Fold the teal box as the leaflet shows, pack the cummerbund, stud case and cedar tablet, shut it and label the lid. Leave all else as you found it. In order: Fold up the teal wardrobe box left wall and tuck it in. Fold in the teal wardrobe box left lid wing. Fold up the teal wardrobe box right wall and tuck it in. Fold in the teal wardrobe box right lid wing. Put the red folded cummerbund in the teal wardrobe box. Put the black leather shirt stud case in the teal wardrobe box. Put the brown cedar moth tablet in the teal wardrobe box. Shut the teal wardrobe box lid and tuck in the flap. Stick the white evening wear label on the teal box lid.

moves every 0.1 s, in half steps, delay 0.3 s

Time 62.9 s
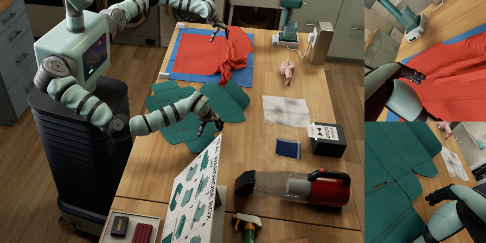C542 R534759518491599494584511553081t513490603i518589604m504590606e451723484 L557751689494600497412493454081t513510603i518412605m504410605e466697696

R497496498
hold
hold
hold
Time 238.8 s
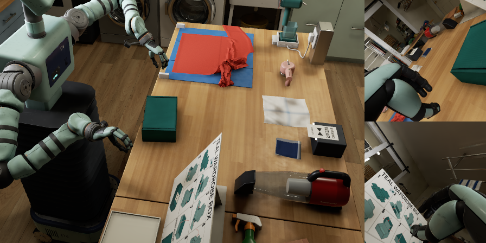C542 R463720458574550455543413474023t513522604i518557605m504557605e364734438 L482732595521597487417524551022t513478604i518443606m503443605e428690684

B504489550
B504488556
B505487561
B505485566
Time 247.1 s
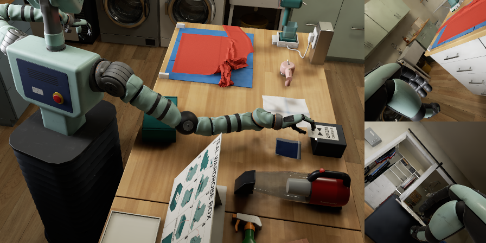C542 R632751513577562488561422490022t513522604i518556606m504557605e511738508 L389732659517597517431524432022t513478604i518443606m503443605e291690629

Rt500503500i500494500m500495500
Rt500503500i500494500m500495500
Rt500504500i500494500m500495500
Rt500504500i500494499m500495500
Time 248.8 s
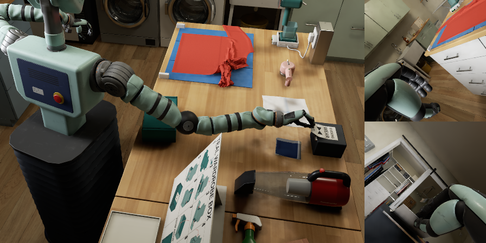C542 R632740513585550486550414492000t513533604i518541605m503543605e510739507 L389732659517597517431524432022t513478604i518443606m503443605e291690629

R493434499496500469500
R494458501498500480500
hold
hold
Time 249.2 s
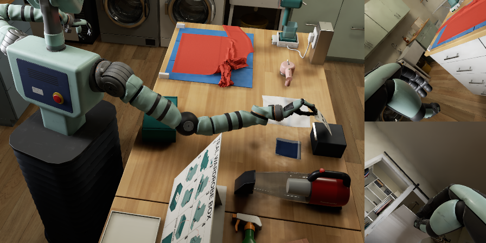C542 R631724513595527485527404496000t513532604i518541605m503543605e511736504 L389732659517597517431524432022t513478604i518443606m503443605e291690629

hold
hold
hold
R496498499
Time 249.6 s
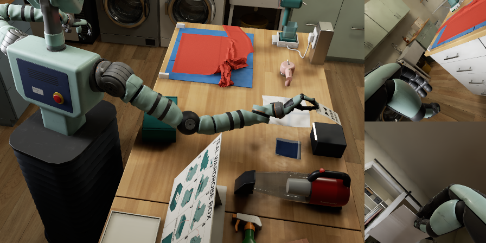C542 R631721513596521484521402496000t513532604i518541605m503543605e512735504 L389732659517597517431524432022t513478604i518443606m503443605e291690629

hold
R497496498
hold
hold
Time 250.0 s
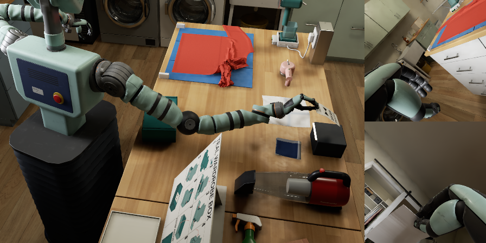C542 R630721513596521484521402496000t513532604i518541605m503543605e511735504 L389732659517597517431524432022t513478604i518443606m503443605e291690629

hold
R496492505
R494484518498498499500
R490474535498496499500
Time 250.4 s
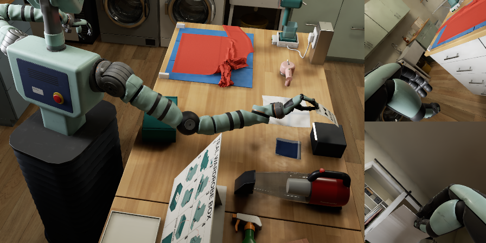C542 R630721513596522484521402496000t513532604i518541605m503543605e511735504 L389732659517597517431524432022t513478604i518443606m503443605e291690629

R485460554500492500500e498506509
R478450577500488500500e500504510
R467442596501486498500e500504516
R455434612501484498500e502502517
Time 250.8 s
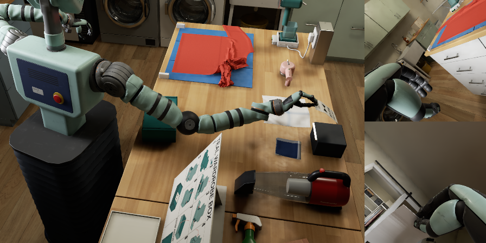C542 R629718519597521486521402497000t513532604i518541605m503543605e511736506 L389732659517597517431524432022t513478604i518443606m503443605e291690629

R440430634500480497500e504498514
R411424664500474497500e510488513
R368422702500464497500e516476512
R323436720500456497500e522466517
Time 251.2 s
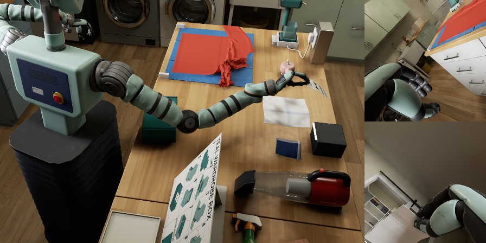C542 R622705542598521497521402499000t513532604i518541605m503543605e511737509 L389732659517597517431524432022t513478604i518443606m503443605e291690629

R295464708500454500500e523464523
R285494674500454500500e522464527
R287518637500456497500t499505499m500497498e518466529
R299536599501460498500e514472531
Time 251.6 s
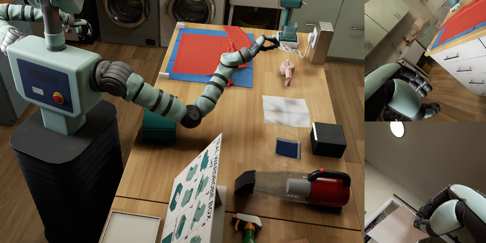C542 R590691588595519524519402504000t513532604i518541605m503543605e515731514 L389732659517597517431524432022t513478604i518443606m503443605e291690629

R317548567501464498500e509480530
R335554541501468498500e505488529
R354554520501472498500e500494528
R375552503500476500500e499500524
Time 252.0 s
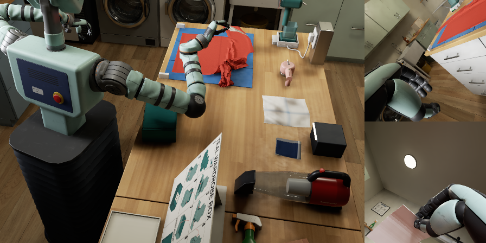C542 R544697617584519551516402510000t512532604i518541605m503542604e518726521 L389732659517597517431524432022t513478604i518443606m503443605e291690629

R398546493502480501500e498502522
R420538488503484500500e498504516
R443528485501490498500e497502510
R463516489500494500500e498502509
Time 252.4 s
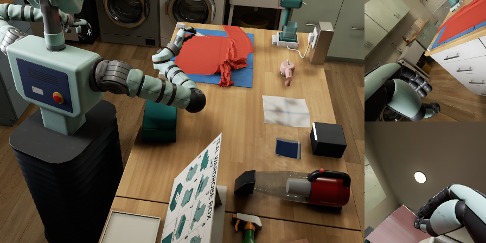C542 R513709622573518566513402513000t512532604i518541605m503542604e518726527 L389732659517597517431524432022t513478604i518443606m503443605e291690629

R481506492502496501500e499502504
hold
hold
hold
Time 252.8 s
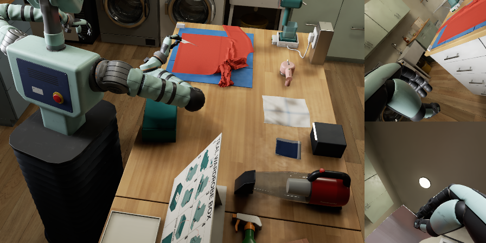C542 R501715620568518571512402513000t512532604i518541605m503542604e517727528 L389732659517597517431524432022t513478604i518443606m503443605e291690629

hold
hold
R502498497
hold
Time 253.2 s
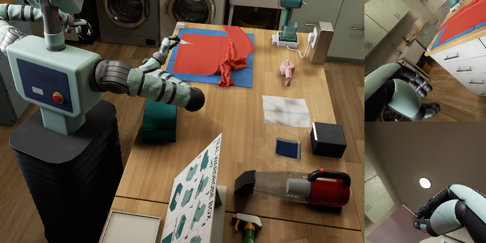C542 R501715620568518572512402513000t512532604i518541605m503542604e517727528 L389732659517597517431524432022t513478604i518443606m503443605e291690629

hold
hold
B499500496
B496501487
B493503476
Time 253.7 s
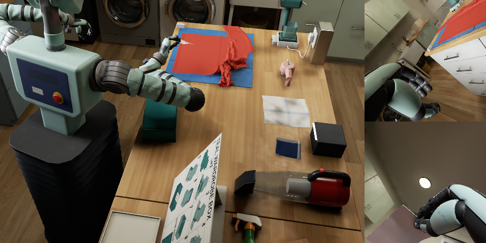C542 R501715620568518572512402513000t512532604i518541605m503542604e517727528 L389732659517597517431524432022t513478604i518443606m503443605e291690629

B491504466
B488504456
B485505447
B484506440
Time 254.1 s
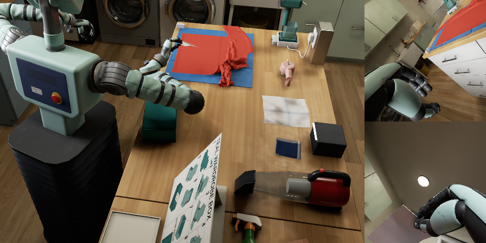C542 R504716612571518568513402512000t512532604i518541605m503542604e514727517 L394732657518597516427524436022t513478604i518443606m503443605e295690633

B482507434
B481507429
B480508425
B479508424
